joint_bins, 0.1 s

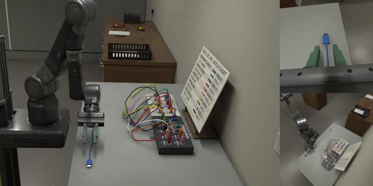R joints 31 38 138 -118 50 -5, 298 -283 927, 0 -79 -62, -100 0 0, 30. Torso joints 475. Base. Camera 368 -1478 1664, 9 91 -39, 100 -8 6

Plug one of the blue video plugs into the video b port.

127 129 128 128 128 128 69 128 128 128 128
